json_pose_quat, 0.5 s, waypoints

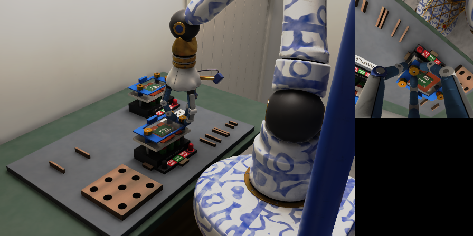R 388 -82 124, -1 0 -100, -8 100 0, 30, tips 0 -23 147, 20 11 146, -20 12 146. Base. Camera -161 666 630, 53 -70 -48, -79 -61 2
{"arm": {"position": [0.388, -0.082, 0.124], "rotation": [0.003, 0.038, -0.999, 0.000], "gripper": 0.030, "thumb": [0.000, -0.023, 0.147], "index": [0.020, 0.011, 0.146], "middle": [-0.020, 0.012, 0.146]}, "base": [0.000, 0.000, 0.000]}

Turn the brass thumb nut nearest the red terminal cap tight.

{"arm": {"position": [0.388, -0.082, 0.123], "rotation": [0.003, 0.469, -0.883, 0.001], "index": [0.019, 0.011, 0.146], "middle": [-0.020, 0.011, 0.146]}}
